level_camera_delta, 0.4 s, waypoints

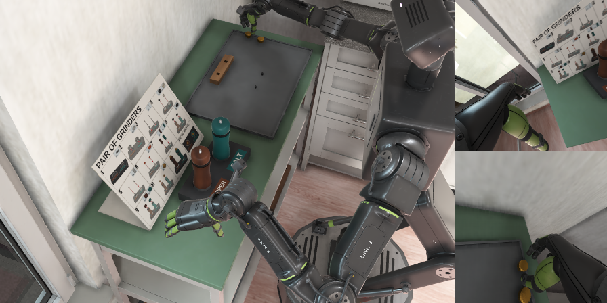R 85 1252 1620, 2 100 0, -46 1 89, 39, tips 15 20 124, 24 74 125, 6 74 125, -10 40 66, -21 39 60. L -77 1060 602, 0 100 0, 97 0 -23, 96, tips 15 12 123, 21 -106 124, 4 -106 125, -13 -107 122, -28 -104 102. Base. Camera 2085, 0 78 62, 100 0 0

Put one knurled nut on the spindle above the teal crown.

R499522499501500500499t500500500m500500500r500500500l500500500 L500500500500500500500 B500500500
